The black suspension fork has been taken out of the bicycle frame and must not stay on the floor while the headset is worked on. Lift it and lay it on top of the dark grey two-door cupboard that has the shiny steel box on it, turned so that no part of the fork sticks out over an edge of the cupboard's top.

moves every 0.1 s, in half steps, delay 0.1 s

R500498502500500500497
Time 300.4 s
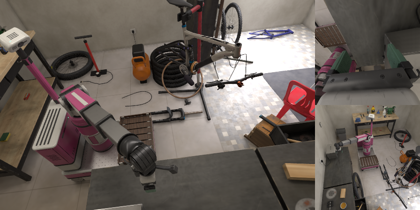C550 R475686314499600500510500401094e459645331

R504504517
R508514540500500500494
R512528567
R513540587500500500497
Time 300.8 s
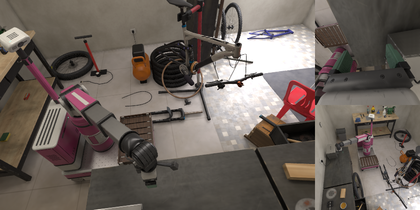C550 R476689319499600500510500401088e459646335

R518552608
R524562623500500500496
R529570630
R529574630500500500497
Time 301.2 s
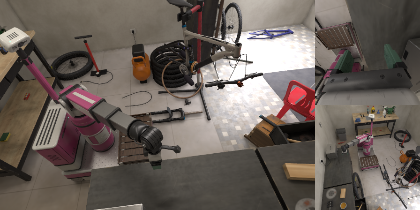C550 R481702343499600500510500401081e462657355

R530576626
R532578624500502498497
R534580622
R534582622502500498497
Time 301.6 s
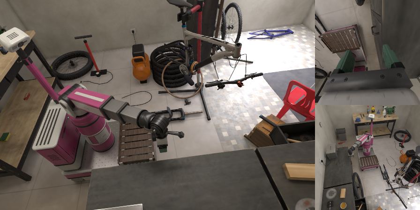C550 R487719371500600499510499400075e466673381

R537584619502500500500
R537586617502502500497
R539590615
R540592613500500498497
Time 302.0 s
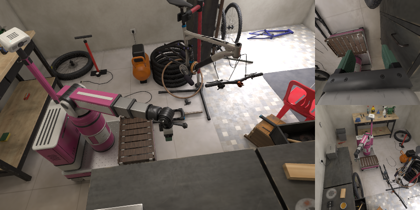C550 R495738397499600500509500400069e471690404

R542594612500500498500
R542596610502502498497
R542596608
R543596606502500500497
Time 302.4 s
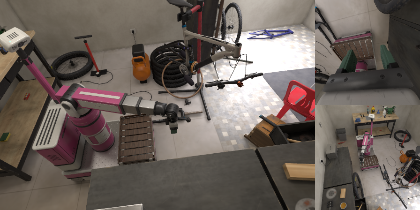C550 R503760421500600500508500400063e478708425

R545596606500500500500
R546596608500500498496
R546596608
R547596606502502500500
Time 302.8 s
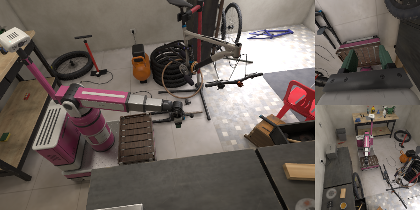C550 R513781445501600499508499400056e487726445

R549594606
R548594608
R546596608
R546596608
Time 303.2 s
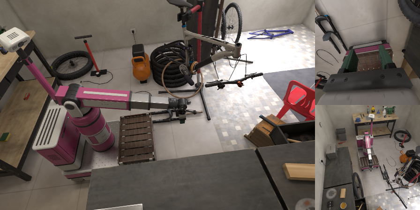C550 R522802468501600499507499400056e497745465

R546596608502500498500
R547596606
R545594606
R545594606500502500500
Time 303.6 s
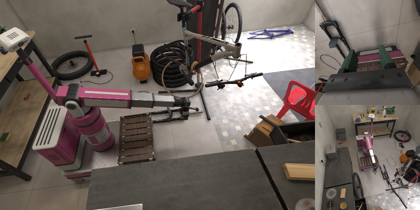C550 R532824492502600500507500400056e507764486

R545596606
R547596606
R545596606502500498500
R545596606
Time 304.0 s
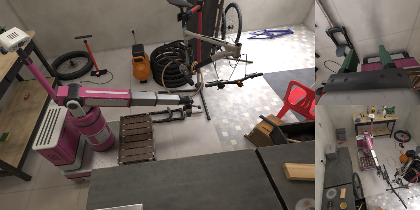C550 R542846515502600499507499400056e518784507

R543598606
R543596606
R543596606
R543596604
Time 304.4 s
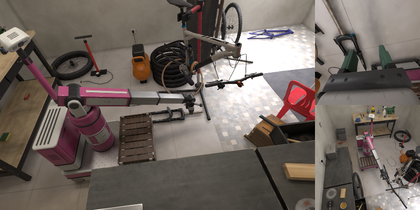C550 R551868539502600500507500400056e528805528

R543598604
R543598604
R543600602
R542602599
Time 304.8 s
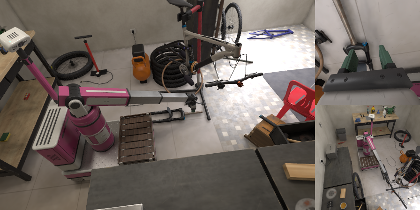C550 R561890562502600500507500400056e539825550

R539596593
R532586580500502498500
R523572562
R518558541500500500500
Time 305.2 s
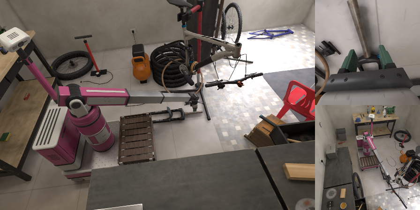C550 R568911581503600500506500400056e548846569

R511536522
R503512509
hold
hold
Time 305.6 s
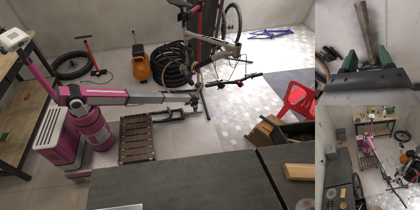C550 R570918585503600500506499400056e551855575

R500498500
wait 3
R500496500
hold
hold
R502502498
R502518498
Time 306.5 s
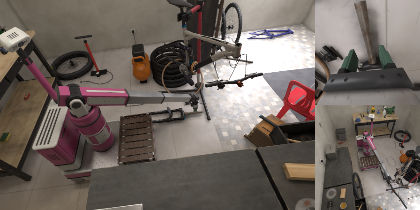C550 R570917585503600500506500400056e550854575

R504538499
R506556499
R506568499502500500500
R504562501
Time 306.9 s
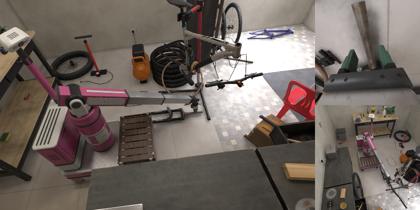C550 R571925585503600500506500400056e552862575

R502548500
R500534500
R500524500
R502514500
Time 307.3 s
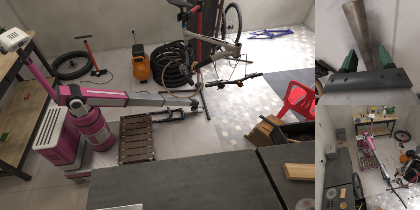C550 R571937585503600501506500400056e553873575

R502506500
hold
R500498500500500500460
R500498500500500500460
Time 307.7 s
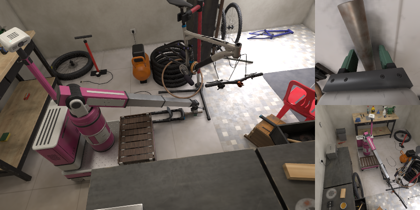C550 R572939585503600501506500400056e553875575

R500498500500500500460
R498498500500500500472
hold
hold
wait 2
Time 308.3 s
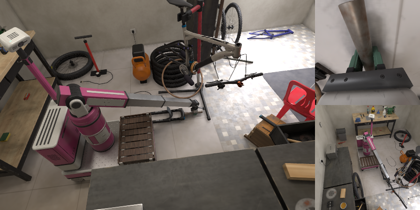C550 R572939585503600500507500400028e553875575

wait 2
R500496500
R500492500
R500484500500502498500
R498476498501502496500
R498460498501502494500
R499444496501502490500
R497426491500504488500
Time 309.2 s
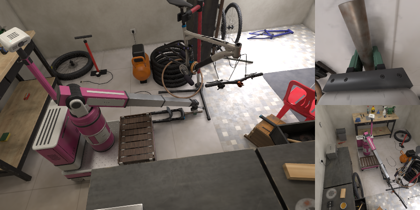C550 R572936584505600501507500400028e552872574

R494408485500504486500
R491392478500506484500
R486382474501506482500
R480372473501506480500
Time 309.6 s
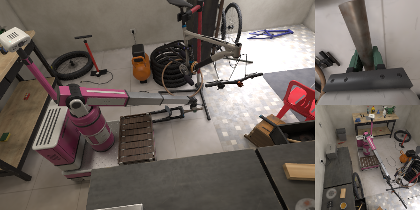C550 R570919581517599501505500400028e544856571

R472366471501506478500
R466364473501506478500
R459366478501506478500
R453368489501504478500
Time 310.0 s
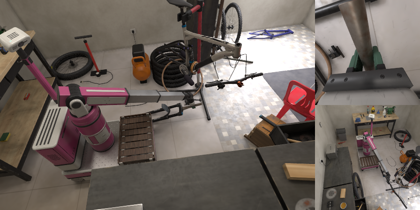C550 R565892575534594500501500400028e530833565

R446368496501502478500
R441368499501502478500
R439370501501502478500
R437368503502500476500
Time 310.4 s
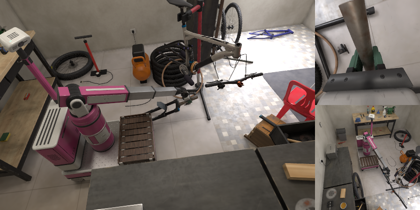C550 R553865574551586499500499400028e510810563

R433370500502502476500
R429374501502500476500
R425378503502500474500
R419382504502500474500
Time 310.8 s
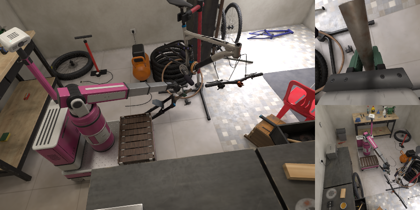C550 R539838574567574499500499400028e487790562

R413386503502502474500
R405392502502502474500
R399398501502502474500
R394406502500500474500
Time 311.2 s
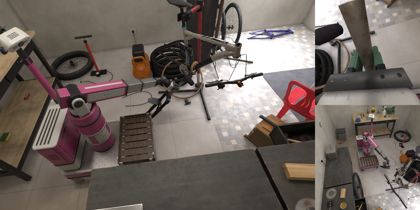C550 R520814575581558499500500400028e462775561

R389414501500500472500
R383422500500500474500
R380428502500500474500
R376438502500500474500
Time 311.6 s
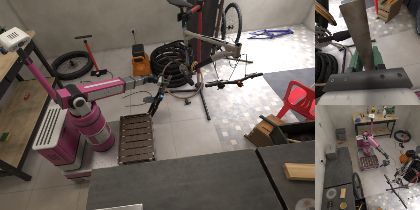C550 R499798576591541499500500400028e434767560

R372446501500502474500
R374456501500502476500
R379464500501500478500
R391470498501498482500
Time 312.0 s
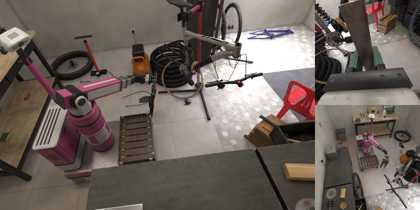C550 R468785577599517499499500400028e406765559

R407472498500500486500
R427468499498502490500
R445462500497502491500
R465456501499500494500
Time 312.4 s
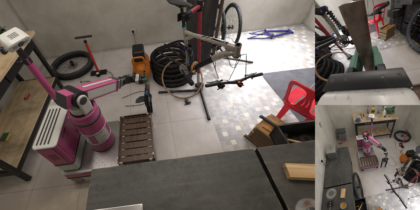C550 R447779577600503500500500400028e387766558

R481450503501500494500
R497448508
R508452511
R511462510
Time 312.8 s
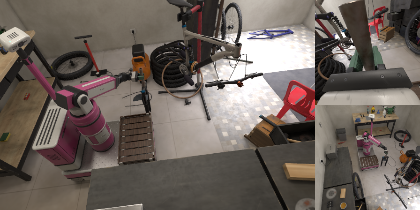C550 R442771579600502500500500400028e383759558

R507474505
R504484503
R502488500
hold
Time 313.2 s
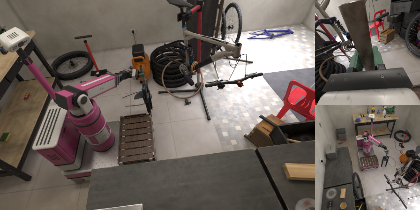C550 R443766580600500499499500400028e384756560

hold
hold
hold
R502484498
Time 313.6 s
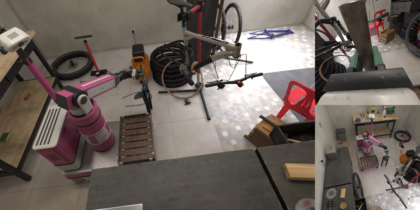C550 R443766580600500499499500400028e384756560

R502472500
R504454501
R510440503
R521420507
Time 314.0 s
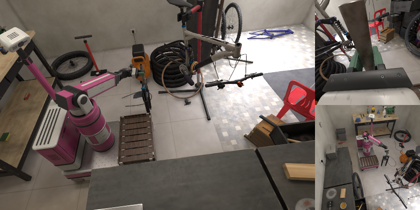C550 R444762581600502499499500400028e384751560

R533404511
R545388513
R555376512
R562368505
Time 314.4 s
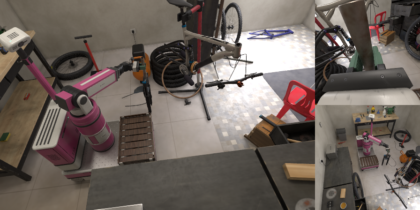C550 R450743583600503499499500400028e390736562

R565364496501498492500
R565360482
R563358469
R558360454499498494500
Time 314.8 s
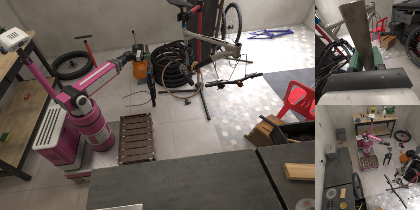C550 R464715582600502500500500400028e401713562

R551364443
R545368430
R542370421
R538374411501498494500
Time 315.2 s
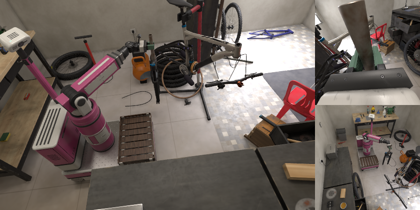C550 R476687571600503501501500400028e411689551

R535378404
R531384400
R532386396501500492500
R531390391
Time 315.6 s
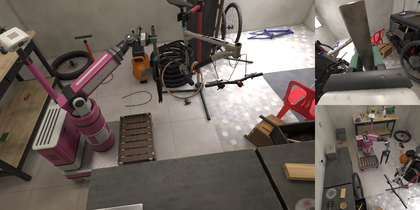C550 R483662550600503503503500400028e417669534

R529392389501498494500
R526396385
R526398383501500494500
R526402381
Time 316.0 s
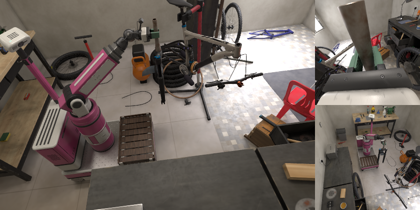C550 R489640526600503504504500400028e421651513

R526404379501500494500
R527408377501500494500
R527412375501500494500
R527416375501500494500
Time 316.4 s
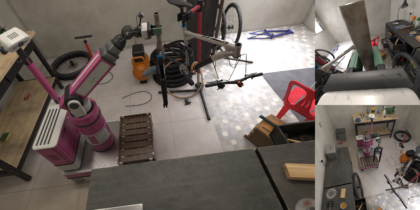C550 R494621499600502505505500400028e426635491

R527418375501500494500
R525422376
R525424374
R523424372501500496500
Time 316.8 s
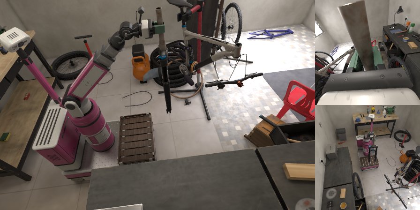C550 R499605472600501507507500400028e431620468

R524424368
R522426366501500494500
R519428363
R515430363503500496500
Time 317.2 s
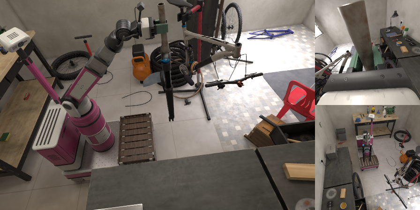C550 R503590443600501508508499400028e436606443

R511432362
R505434361500500498500
R501436361
R492440365501500494500
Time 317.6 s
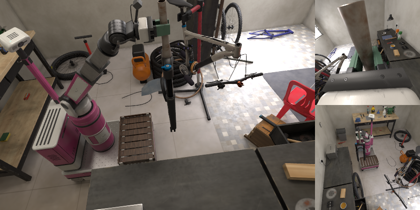C550 R504577413600502509509500400028e438593416

R485444372
R481452388502498498500
R478460404
R477466424
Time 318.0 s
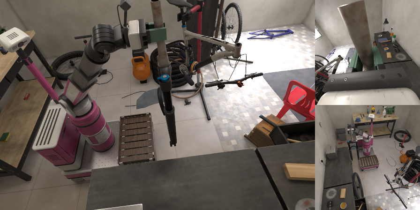C550 R499567385600501510510499400028e436583391

R480472442
R486480461
R491486476
R497490491
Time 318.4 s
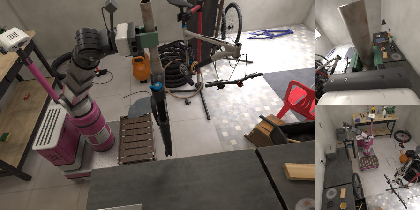C550 R494562371600501510510499400028e431579378

R502490500502500498500
R502490502
hold
hold
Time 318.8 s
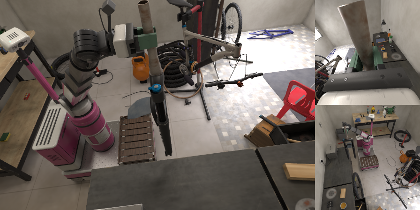C550 R493562369600500510510500400028e431578377

hold
hold
R501490506
hold
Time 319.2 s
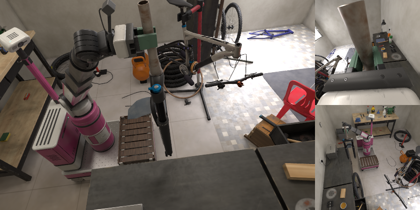C550 R493562369600501510510500400028e431578376

R501490504501500496500
hold
hold
R496492499
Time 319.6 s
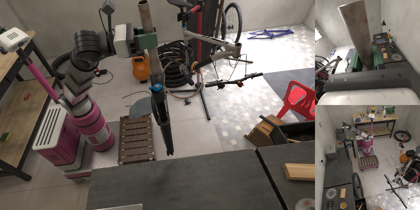C550 R494562369600499510510500400028e431579377

R493490493500500500500
R489488482
R482488473
R473488464
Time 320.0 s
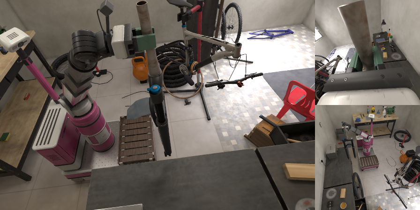C550 R492562367600501510510501400028e430578375

R464486456
R452486446
R443486439
R431486433
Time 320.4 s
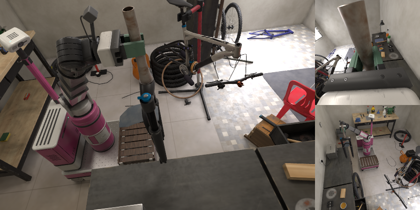C550 R484561357599500510510500401028e423577366

R420484429499500496500
R408486429
R397488430
R392492435501500496500
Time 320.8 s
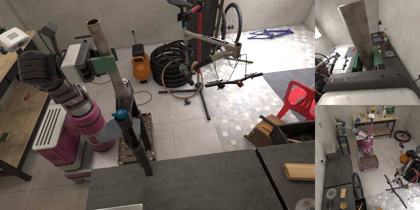C550 R466560341599500510510500401028e407576351

R392494439501498496500
R397496446
R404500451
R417506459
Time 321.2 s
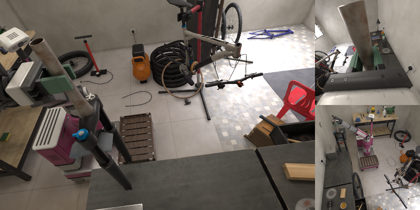C550 R442560327599501511511500401028e386576338

R430510465
R445516474
R457522479
R472524486
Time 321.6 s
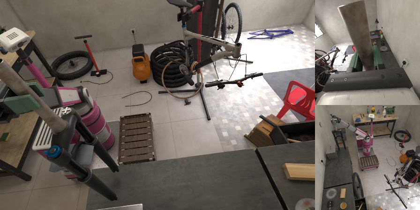C550 R426565318599500511511500401028e372580331

R483522493
R492514499
R498506502
R500498502
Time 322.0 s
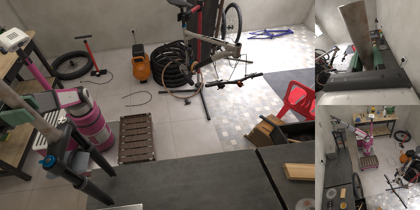C550 R421571315599500511511500401028e367587329

hold
hold
hold
R501492504
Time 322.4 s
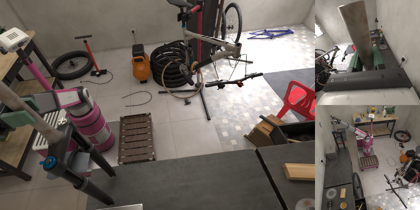C550 R420572315599500511511500401028e367588329

R501498504
R502502502
R502502502
R501502504
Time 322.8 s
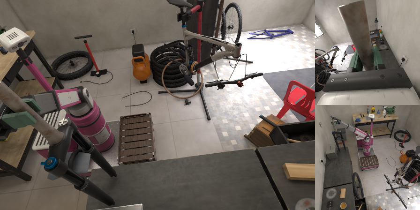C550 R420573315599499511511500401028e367589329

R501502504
R502500502
R502500502
R501502504
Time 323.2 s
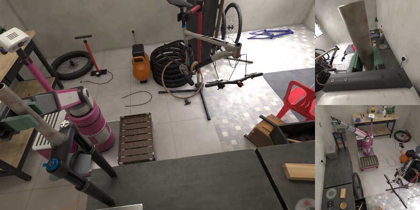C550 R421576315599500511511500401028e367591329

R501502504
R501502504
R502492502
hold
